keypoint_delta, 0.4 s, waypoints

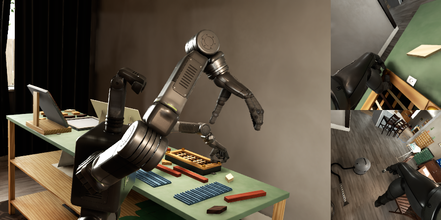R 201 211 985, 0 100 0, 99 0 -15, 96, tips 15 -12 123, 21 106 124, 4 106 125, -13 107 122, -28 104 102. L 347 669 2000, 2 100 1, -98 2 -22, 11, tips 17 -28 106, 17 -65 108, 7 -43 71, -10 -40 63, -22 -40 57. Base. Camera 1572, 1 19 98, 100 -7 0

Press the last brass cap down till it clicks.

R499500500t500500500 L499498500506500501496500499t500497499i500504499m500500501r500500501l500500501 B500500500
